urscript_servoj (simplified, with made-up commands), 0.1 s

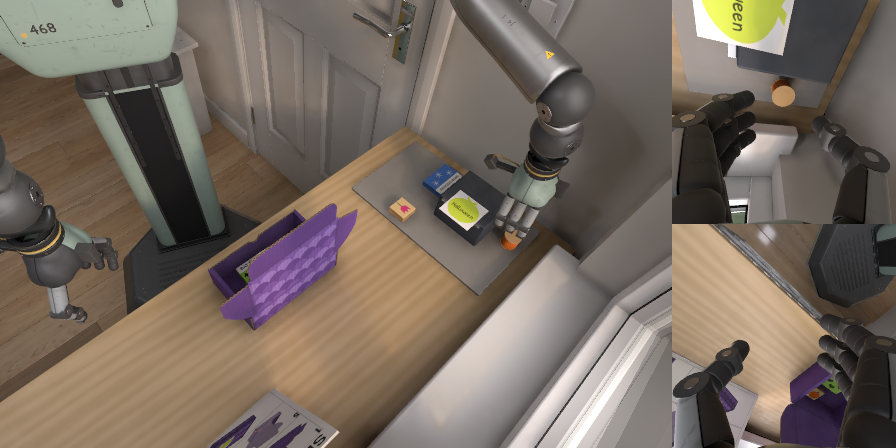R joints 106 26 -113 116 -69 6 19, 445 -97 952, -1 0 -100, -94 35 1, 72, tips 0 -46 145, 23 44 147, 0 44 147, -23 44 147. L joints 101 64 -128 55 -67 10 26, 502 701 906, 1 17 -98, -54 83 14, 58, tips 0 39 145, 23 -38 146, 0 -37 146, -23 -38 147. Torso joints 767. Base. Camera 855 149 1608, -52 22 -83, 32 95 5
right: servoj([1.8469, 0.4497, -1.9740, 2.0218, -1.2078, 0.1109, 0.3246])
right: rq_move(108)
right: set_thumb([0.000, -0.046, 0.145])
right: set_index([0.023, 0.044, 0.147])
right: set_middle([0.000, 0.044, 0.147])
right: set_ring([-0.023, 0.044, 0.147])
left: servoj([1.7643, 1.1178, -2.2407, 0.9611, -1.1652, 0.1732, 0.4620])
left: rq_move(137)
left: set_thumb([0.000, 0.039, 0.145])
left: set_index([0.023, -0.038, 0.146])
left: set_middle([0.000, -0.037, 0.146])
left: set_ring([-0.023, -0.038, 0.147])
set_torso([0.767])
set_base([0.000, 0.000, 0.0000])

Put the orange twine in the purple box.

right: servoj([1.8470, 0.4484, -1.9738, 2.0205, -1.2084, 0.1125, 0.3243])
right: rq_move(107)
right: set_thumb([0.000, -0.047, 0.145])
right: set_index([0.023, 0.045, 0.147])
right: set_middle([0.000, 0.045, 0.147])
left: servoj([1.6629, 1.0874, -2.1692, 0.8555, -1.1505, 0.1929, 0.4184])
left: rq_move(145)
left: set_thumb([0.000, 0.034, 0.145])
left: set_index([0.023, -0.036, 0.146])
left: set_middle([0.000, -0.035, 0.146])
left: set_ring([-0.023, -0.036, 0.147])
set_base([0.000, 0.000, -0.0001])
